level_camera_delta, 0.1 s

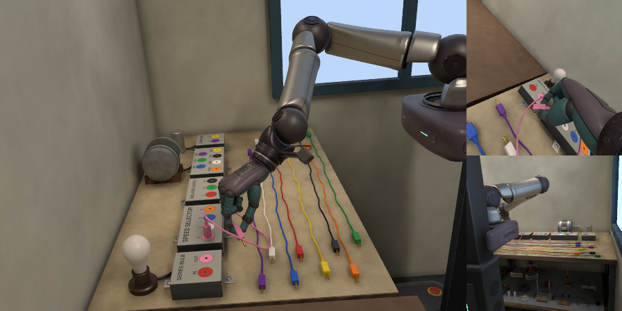R -28 484 743, -15 97 -17, -87 -21 -44, 2, tips 16 35 124, 16 60 125, 7 45 63, -10 42 57, -22 42 51. Base. Camera 580, -3 40 92, 100 8 0

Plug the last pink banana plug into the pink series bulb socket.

R484482490522496513499t500513495i502488496m500500500r499501499l500500500 B500500500
